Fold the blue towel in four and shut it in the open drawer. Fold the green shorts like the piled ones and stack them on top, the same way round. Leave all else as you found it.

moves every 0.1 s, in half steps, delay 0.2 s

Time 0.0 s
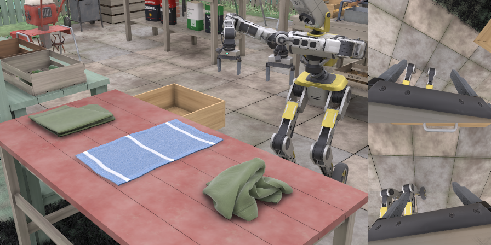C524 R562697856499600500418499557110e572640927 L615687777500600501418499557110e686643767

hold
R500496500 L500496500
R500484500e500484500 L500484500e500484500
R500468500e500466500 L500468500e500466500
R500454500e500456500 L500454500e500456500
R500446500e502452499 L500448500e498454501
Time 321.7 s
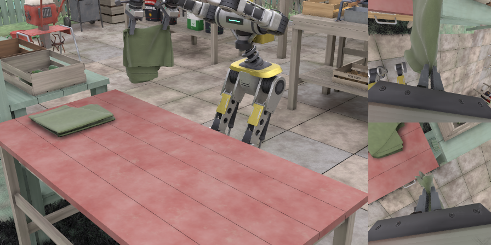C524 R434625803474596509455480587007e475588863 L473625827467588533462455581007e552587771

R474496503503492507500 L467494516512492511500
R474496503502492509500 L467496516510492510500e493504513
R476496502502492509500 L469496515510492510500
R476494502503492507500 L470494514510494510500
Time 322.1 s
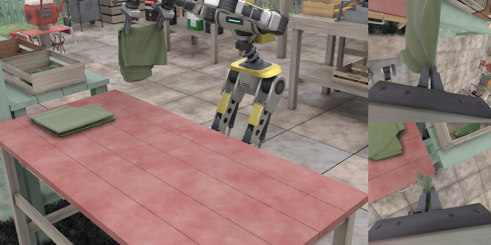C524 R428624804467594510451474583007e476589862 L465624830458582538461445574007e550589774

R479496499503494507500 L474496513511494507500
R480496501503494507500 L474496513508494507500
R481496502502494506500 L476494512508494507500
R483496501502494506500 L480496511508496507500
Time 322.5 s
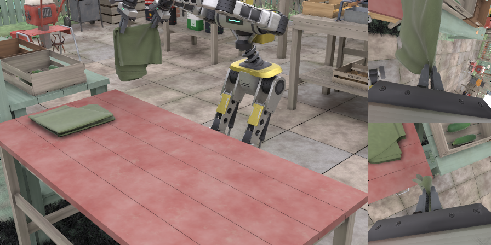C524 R422624804462592510448470580007e476589861 L459624834452577542460438568007e548591777

R487498500504494505500 L482498509508496507500
R487498500503496503500 L485496507507496505500
R490498500501498504500 L488496507
R493498501 L492498506503498503500
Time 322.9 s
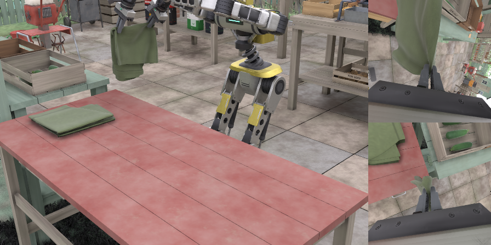C524 R419623804459590511446466577007e476589860 L454623836447572544461433563007e547593778

R496498501500498503500
L500500500
hold
R500498500500500500500
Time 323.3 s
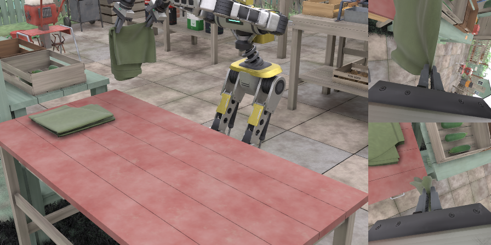C524 R418623804457590510445465576007e476589860 L453623837445571544461431561007e546594779

hold
hold
hold
hold
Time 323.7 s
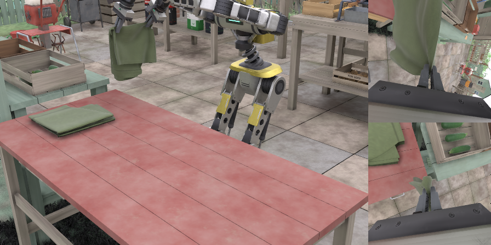C524 R418623804457590510445465576007e476589860 L453623837445571544461431561006e546594779

hold
hold
hold
hold
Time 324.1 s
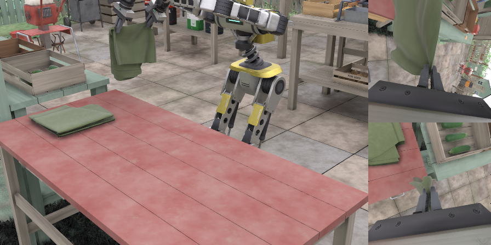C524 R418623804457590510445465576007e476589860 L453623837445571544461431561007e546594779

hold
hold
hold
hold
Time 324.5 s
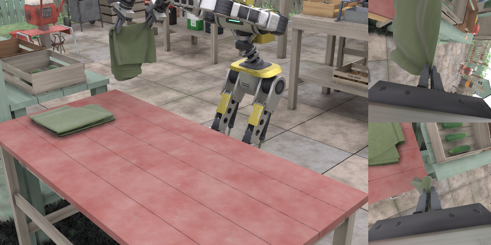C524 R418623804457590510445465576007e476589860 L453623837445571544461431561007e546594779

hold
hold
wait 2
Re506490498
Re509482498
